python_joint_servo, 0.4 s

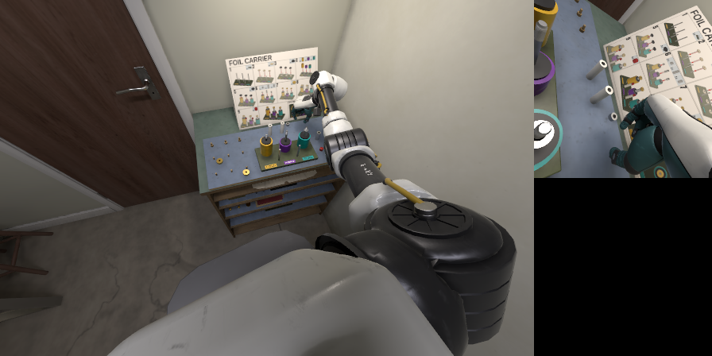R joints 49 29 43 47 -68 -65, 608 -466 77, 10 -13 -99, 80 60 1, 18, tips 15 24 124, 15 71 126, 6 43 72, -10 41 64, -22 40 58. Torso joints 404. Base. Camera 59 -35 672, 47 -22 -86, -42 -91 0
arm.servo_j([0.850, 0.508, 0.754, 0.826, -1.196, -1.136])
arm.gripper.move(0.018)
arm.move_thumb(0.015, 0.024, 0.124)
arm.move_index(0.015, 0.071, 0.126)
arm.move_middle(0.006, 0.043, 0.072)
arm.move_ring(-0.010, 0.041, 0.064)
arm.move_little(-0.022, 0.040, 0.058)
torso.move(0.404)
base.move(0.000, 0.000, 0.000)

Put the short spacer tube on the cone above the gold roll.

arm.servo_j([0.887, 0.381, 0.629, 0.683, -0.940, -1.275])
arm.gripper.move(0.019)
arm.move_index(0.015, 0.070, 0.125)
arm.move_middle(0.006, 0.043, 0.074)
arm.move_ring(-0.010, 0.041, 0.066)
arm.move_little(-0.022, 0.040, 0.059)
